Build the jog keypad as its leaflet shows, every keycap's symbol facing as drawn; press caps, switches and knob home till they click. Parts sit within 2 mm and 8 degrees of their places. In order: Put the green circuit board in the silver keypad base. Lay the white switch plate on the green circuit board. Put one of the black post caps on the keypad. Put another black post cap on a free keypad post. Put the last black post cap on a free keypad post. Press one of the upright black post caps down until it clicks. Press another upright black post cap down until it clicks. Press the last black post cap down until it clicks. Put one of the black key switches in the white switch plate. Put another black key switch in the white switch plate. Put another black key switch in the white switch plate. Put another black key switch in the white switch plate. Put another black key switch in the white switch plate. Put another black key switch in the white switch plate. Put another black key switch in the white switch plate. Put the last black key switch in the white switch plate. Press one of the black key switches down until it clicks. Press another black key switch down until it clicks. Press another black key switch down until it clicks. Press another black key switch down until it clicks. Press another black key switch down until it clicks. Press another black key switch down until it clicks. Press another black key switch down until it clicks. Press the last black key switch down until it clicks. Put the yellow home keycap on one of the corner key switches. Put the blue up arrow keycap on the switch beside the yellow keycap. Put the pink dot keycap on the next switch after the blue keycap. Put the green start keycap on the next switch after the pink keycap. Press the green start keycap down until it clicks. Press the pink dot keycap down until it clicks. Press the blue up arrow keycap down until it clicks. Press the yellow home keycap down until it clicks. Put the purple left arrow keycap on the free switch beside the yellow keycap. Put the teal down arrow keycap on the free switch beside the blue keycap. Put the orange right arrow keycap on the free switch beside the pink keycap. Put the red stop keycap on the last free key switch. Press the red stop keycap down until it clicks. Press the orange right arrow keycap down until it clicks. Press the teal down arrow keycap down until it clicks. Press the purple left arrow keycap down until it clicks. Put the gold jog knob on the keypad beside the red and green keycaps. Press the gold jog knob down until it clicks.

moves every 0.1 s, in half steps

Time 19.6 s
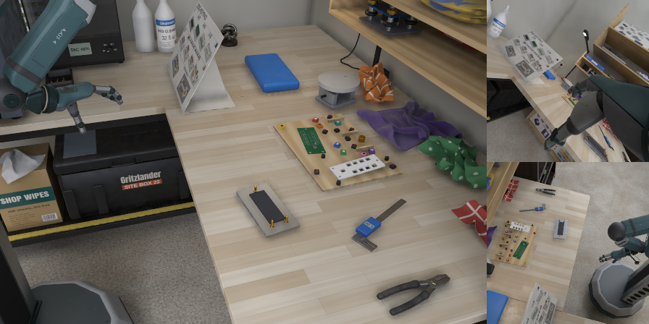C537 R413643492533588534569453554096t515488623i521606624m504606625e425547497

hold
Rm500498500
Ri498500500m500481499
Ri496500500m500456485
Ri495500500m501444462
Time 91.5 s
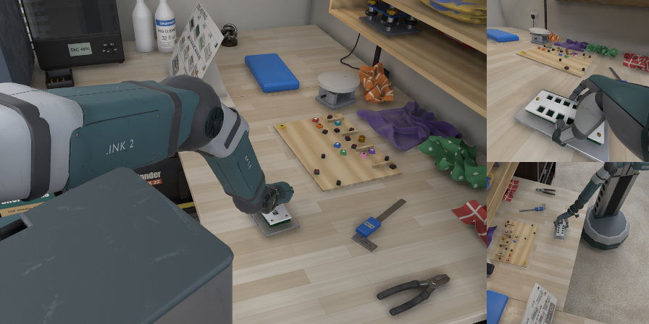C537 R522686455477584550590499543032t517514611i515579610m507544563e485572369

R500506500
R500504500
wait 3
Rt500511498i502489497
Rt500501500i500499500
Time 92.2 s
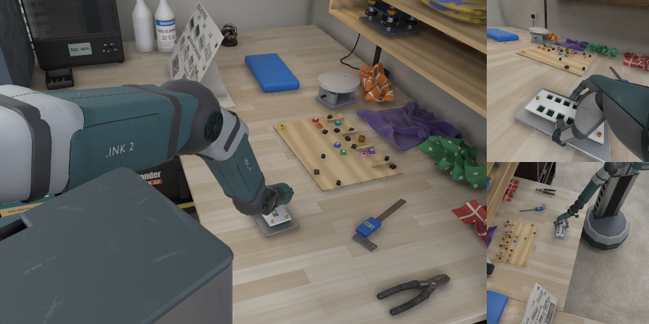C537 R522687455477584550590499543032t517514611i515579610m507544563e484573369

Rt500498504i500502504
Rt500496507i500504507
Rt499495509i500504509m500499503
Rt498495506i500504506m500500506
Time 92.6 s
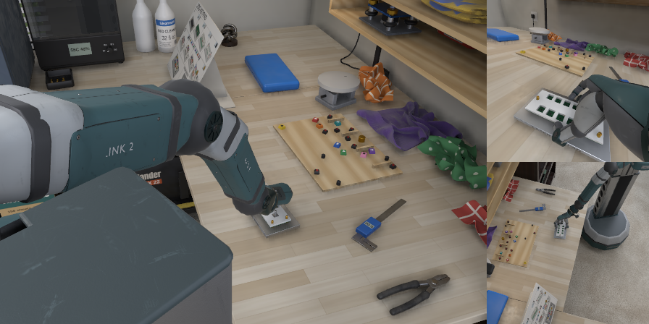C537 R521687455477584550590499543037t517511616i515582616m507544563e484573369

Ri500504504m500498507
Rm500500506
Rt499498500i500502501m500500505
Rt497499500m500501504
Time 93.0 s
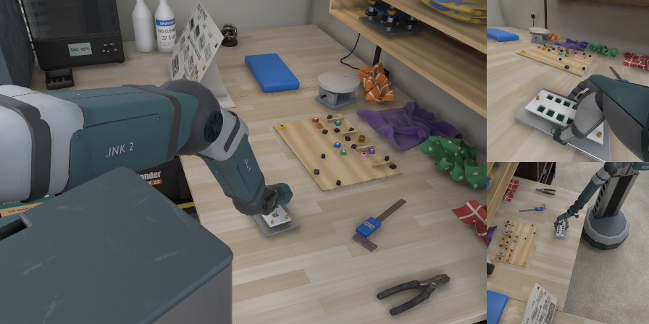C537 R521687455477584550590499543042t516508620i515587621m507543571e484573369

Rt499498500
R500496500
R500492500
R502486500
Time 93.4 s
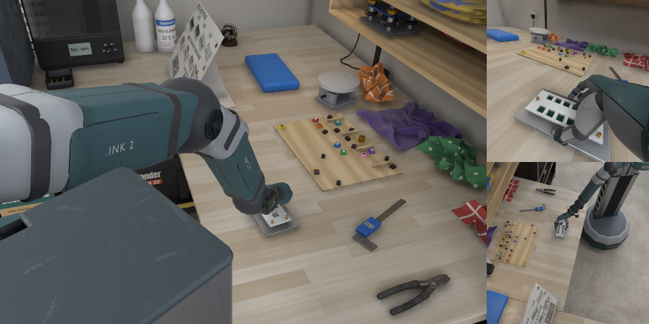C537 R521687455477584550590499543044t515506621i515587621m507544574e485572369

R500480500
R500476500
R509474504498500500500
R526476512498502500500
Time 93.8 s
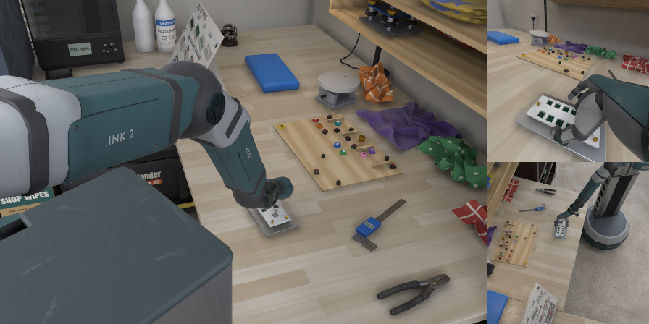C537 R522683455477584550590499543044t515506621i515587621m507544574e485567370

R530484515500502500500
hold
R504498501
R500498500500500500500
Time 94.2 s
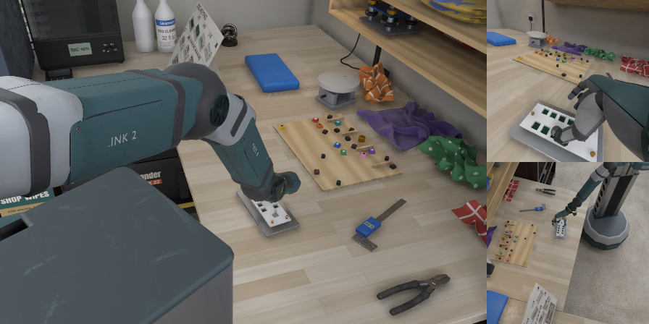C537 R526680457478584550591499542044t515506621i515587621m507544574e486568370

hold
hold
R492488483
R480478462
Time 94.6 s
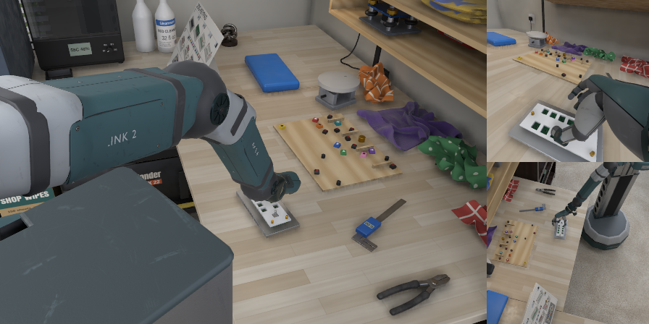C537 R526679456478584550591499542044t515506621i515587621m507544574e487566370

R467474432
R455482410
R449484399500502500500
R444484396
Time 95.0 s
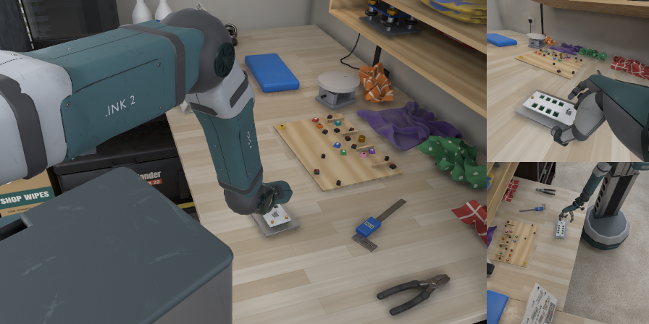C537 R518675439479584550591498541044t515506621i515587621m507544574e488551371

R444484396
R446486398
R446486396499502502500
R444484396
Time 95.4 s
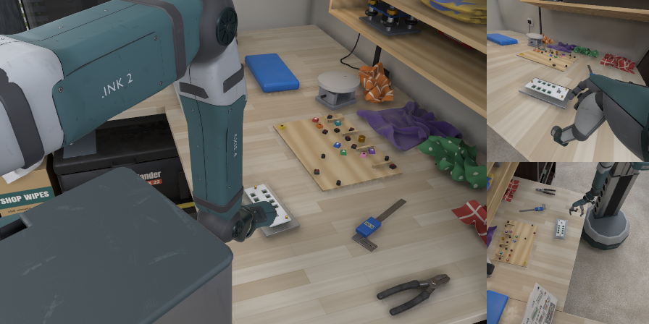C537 R507671418479584550591499540044t515506621i515587621m507544574e489541371

R444486396500502500500
R446486398500502500500
R446486398
R446486398500502500500
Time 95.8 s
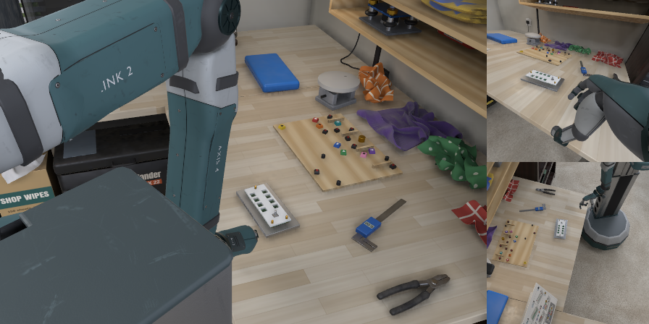C537 R498668399480584550592499539044t515506621i515587621m507544574e490539370

R446486396500502500500
R446486398500504502500
R451488409
R458490422500502500500
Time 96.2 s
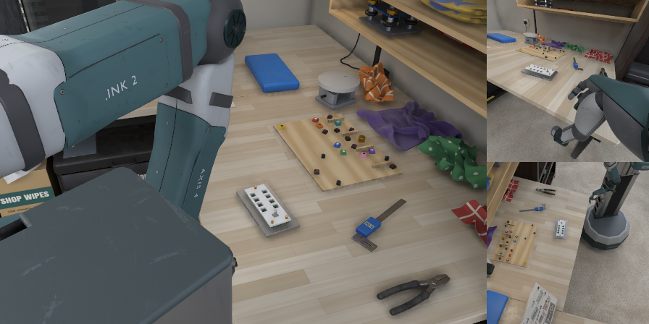C537 R486664377481584551593499537044t515506621i515587621m507544574e492543369

R474494453500502500500
R489498482
hold
hold
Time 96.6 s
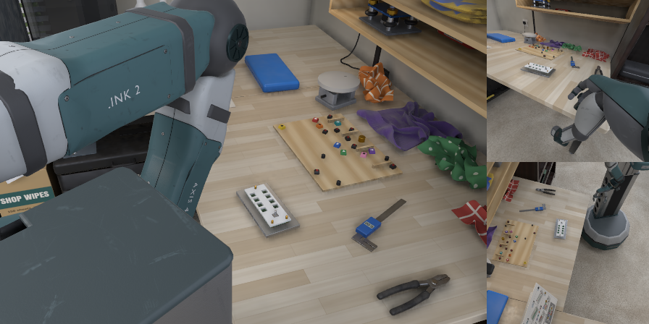C537 R483664371481584551593499536044t515506621i515587621m507544574e492546369

hold
hold
B501500498
B505500493
B511500486
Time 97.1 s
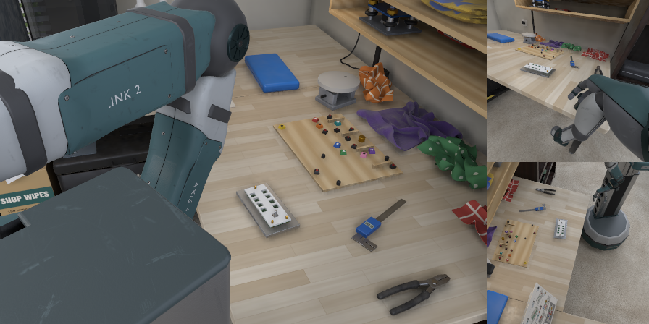C537 R483664371481584551593499536044t515506621i515587621m507544574e492546369

B517500478
B522499471
R500500500 B527499463
B533499457
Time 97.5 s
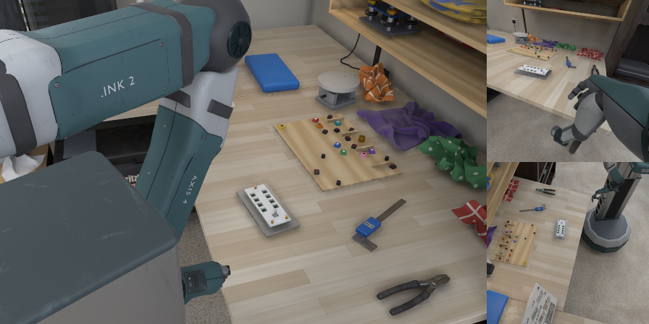C537 R484664375486584553596499528044t515506621i515587621m507544574e493546372

B538498451
B543498443
B547497438
R502500500 B552497433
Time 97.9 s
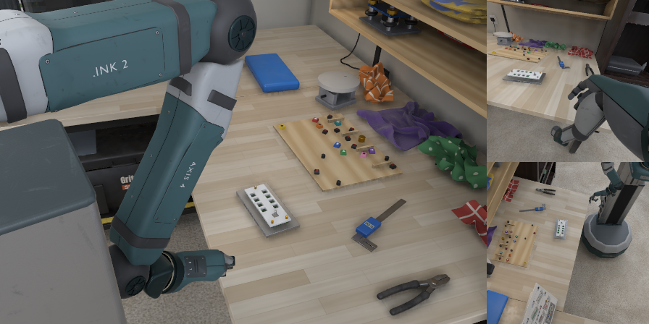C537 R487664383496584554600499510044t515506621i515587621m507544574e495546379

B555496427
B558496423
B561496419
B563495417
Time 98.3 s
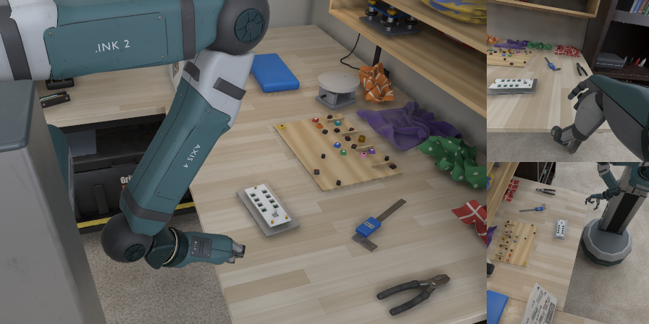C537 R493664393508584554599499488044t515506621i515587621m507544574e500546386

B564495414
B566495412
B567495413
B567494410
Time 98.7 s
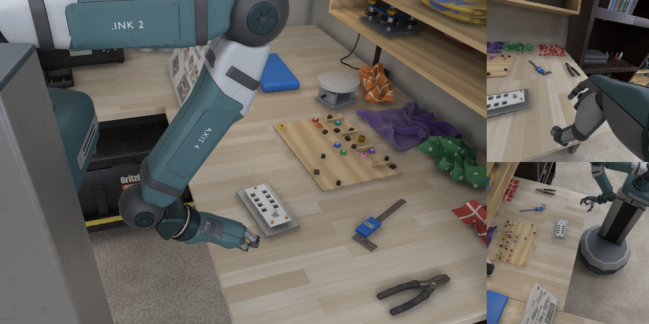C537 R502664402521584550593499463044t515506621i515587621m507544574e507546394

B567494410
B566494413
B565495417
B563495418
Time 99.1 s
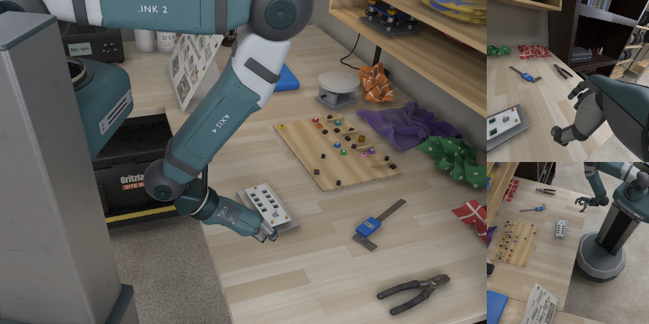C537 R513664409533584544581499442044t515506621i515587621m507544574e515546399

B560495420
B557495423
B554496430
B551496435
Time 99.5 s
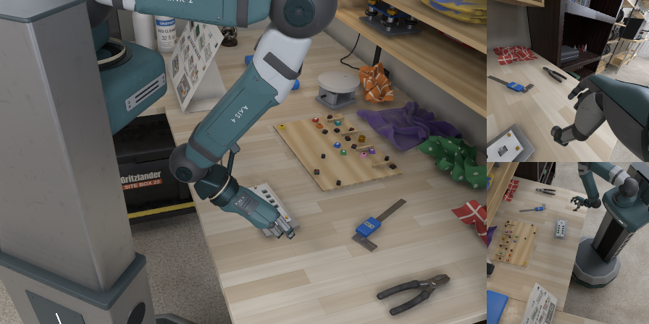C537 R523664412541584535566499425044t515506621i515587621m507544574e524546402

B547496439
B542497445
B536497454
R500500498 B532498460
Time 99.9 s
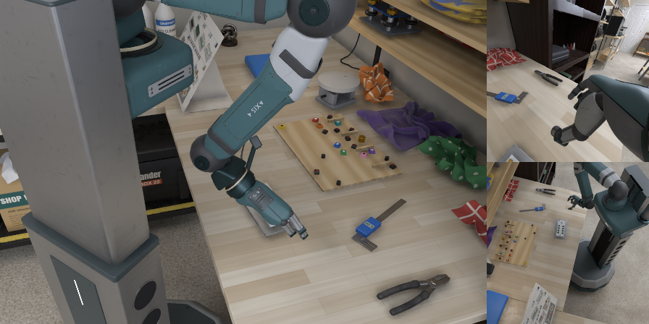C537 R531664412547584528553499415044t515506621i515587621m507544574e531546403

B527498467
B521499476
B515499482
R498500500 B509499489
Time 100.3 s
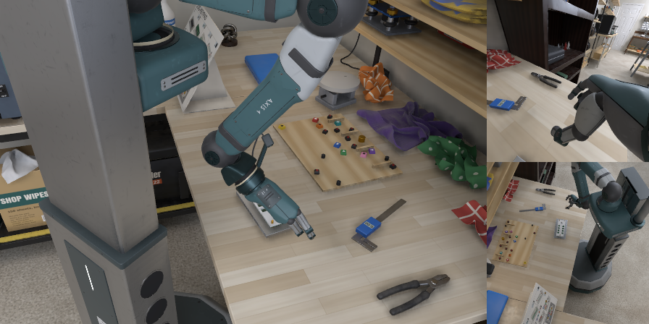C537 R535664413548584525548499412044t515506621i515587621m507544574e535546403

hold
hold
hold
hold
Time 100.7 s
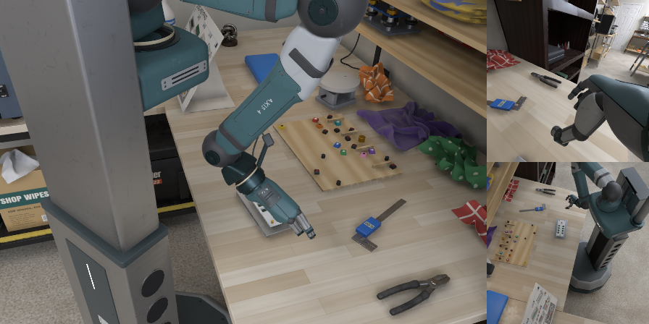C537 R535664413548584525548499412044t515506621i515587621m507544574e535546404

hold
hold
hold
hold
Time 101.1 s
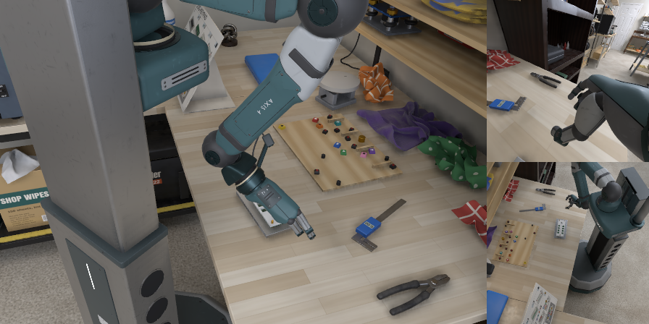C537 R535664413549584525547499412044t515506621i515587621m507544574e535546404

hold
B500500500
Rt501498501i501503501m499500504
Rt501494503i503506503m499502521
Rt503486503i505515503m498523542
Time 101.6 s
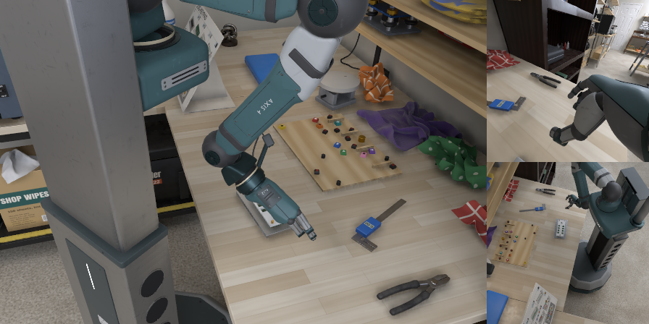C537 R535664413549584525547499412050t516502622i517592623m506543587e535546403

Rt500486502i506514502m500555545
Rt500488500i506508501m501554530
Rt498494499i504503500m502537511
Ri502502500m501519501
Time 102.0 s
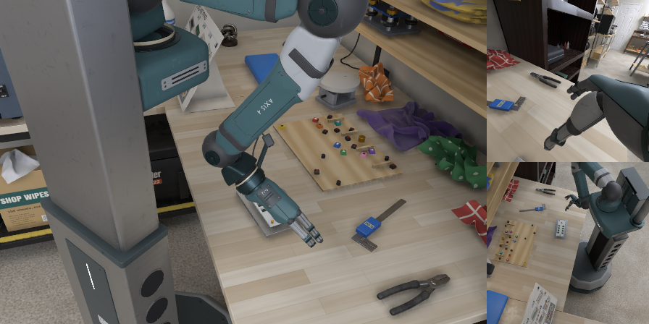C537 R535664413549584525547499412096t515488623i523604625m506599626e535546403

hold
Rm500506499
hold
Rt500504501i500497501m500498499
R511504518497488503500t500517502i500488501m500488500
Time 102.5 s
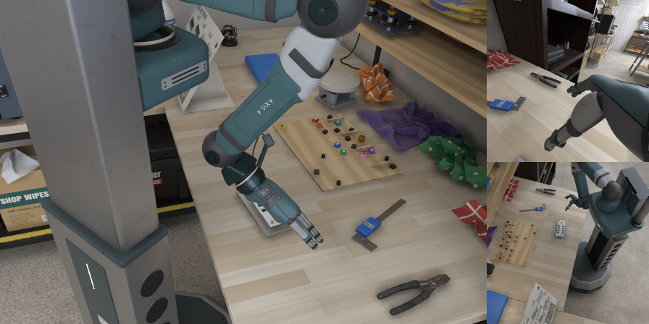C537 R535664413549584525547499412096t515488623i524605625m506606625e535546403

R527508541492472508500m500488500
R540512564484458512500t500514500i500490499m500488500
R548514579481448515500t500510500i500492499m500488500
R553518588479442515500t500511500i500490500m500488500
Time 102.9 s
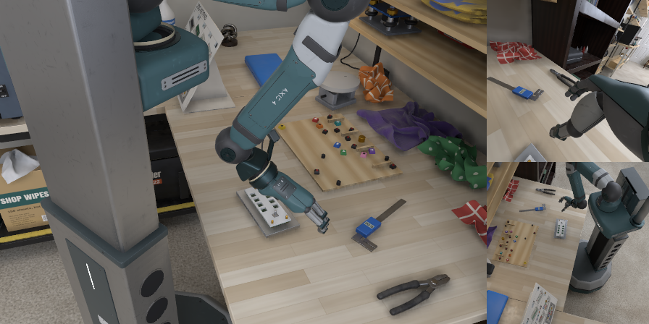C537 R542666424535589528569496428069t515506624i523590625m506591625e540543416

R556518593479442513500t500514500i500488500m500488500
R557518597478442512500i500488500m500488500
R557516597478442510500t500509500i500488500m500488500
R555518600476442510500t500508500i500489500m500488500
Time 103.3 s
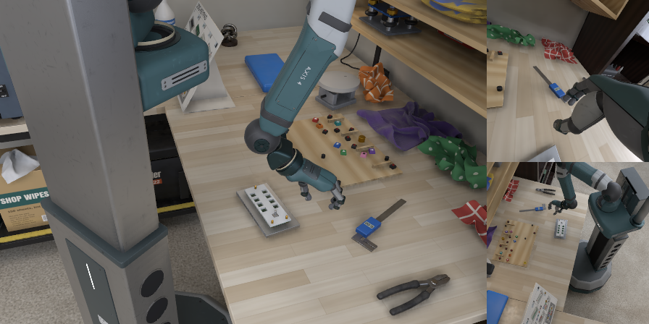C537 R551670440518595525590494458044t515519625i523577625m506578625e543539436

R556518604476440510500t501504499i500497499m500498499
R559520607475442508500t500499500i500498500m500499500
R558522609477442506500t501505499i500497500m500497500
R552530603479448505500t501516496i499490499m500490498
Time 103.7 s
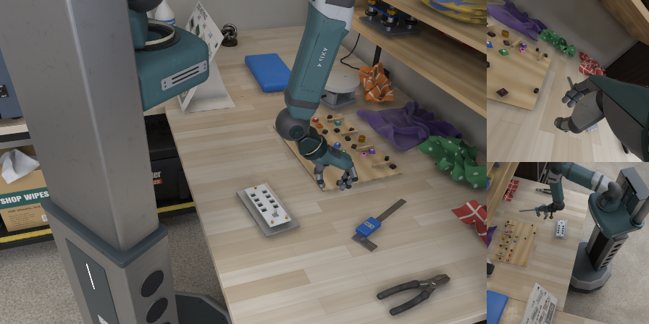C537 R564675463503600509600497504032t515523624i523570625m506571625e542536454

R542536588480456503500t500501500i501500500m500499500
R526528557488472501500t499498501i501501500m500501500
R511512526
R501502506500498500500t500497501
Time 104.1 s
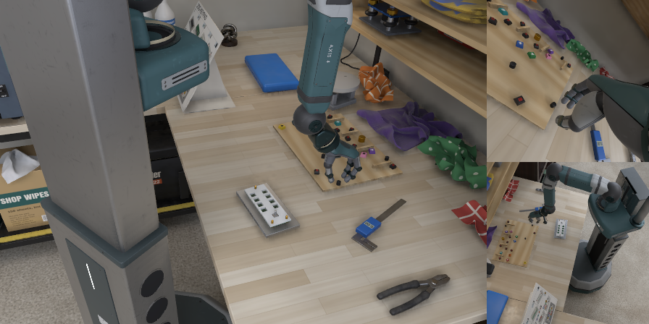C537 R570681474500600500597500526026t515527624i524568625m506568625e541540463

hold
R500500502
R505508513500498500500
R512520530500494500500
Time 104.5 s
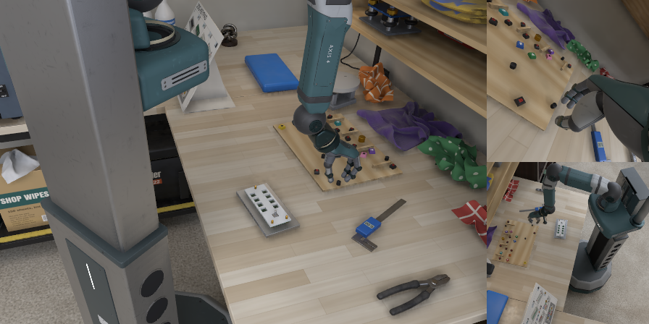C537 R571681475500600500596500526027t515526625i524568625m506568625e540540463

R512528530
R506530517500498500500
R501522504
R500510500
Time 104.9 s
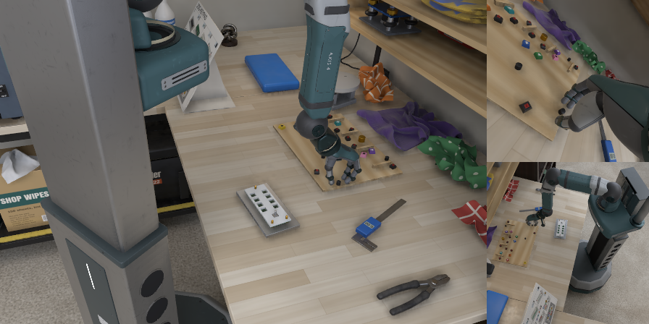C537 R572687479500600500596500529027t515526625i524568625m506568625e540546466

hold
hold
Rt500503500i500498500m500499500
Rt500506500i500496500m500496500
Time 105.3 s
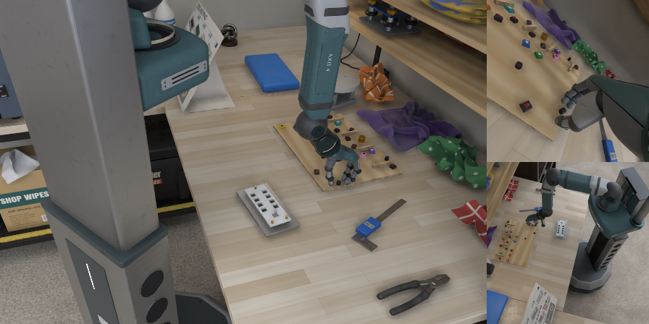C537 R572687479500600500596500529026t515527625i524567625m506568625e540546466

Ri500496500
Rt500505500i500496500m500496500
Rt500505500i500496500m500496500
Rt500505500i500496500m500496500
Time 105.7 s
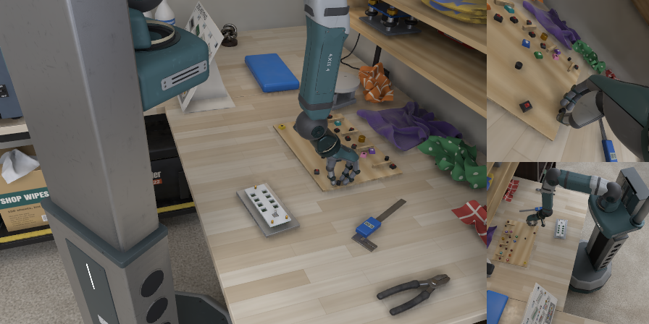C537 R572687479500600500596500529014t515534625i524562625m506563625e540546466

Rt500505500i500495500m500496500
Rt500505500i500495500m500496500
Rt500505500i500495500m500496500
Rt500505500i500495500m500496500
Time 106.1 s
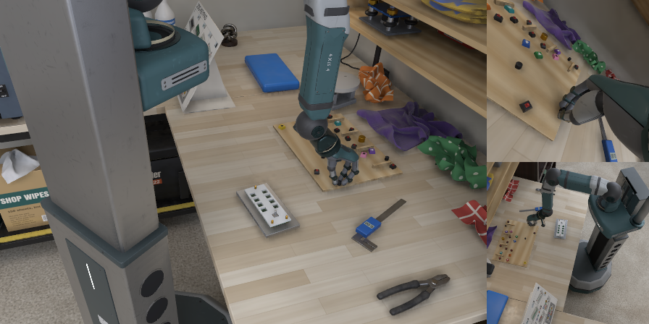C537 R572687479500600500596500529005t515538625i525557626m506559625e540546466

Rt500502499i499499500m501500500
Rt500506498i499498499m500499499
Rt501510496i498497498m500497498
Ri499496498
